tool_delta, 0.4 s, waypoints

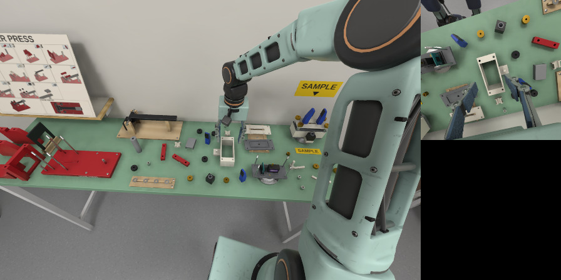R 76 544 462, 0 100 -1, -100 0 7, 72. Base. Camera 654, 0 77 64, 100 0 0

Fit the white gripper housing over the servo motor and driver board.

R500502564500499498500
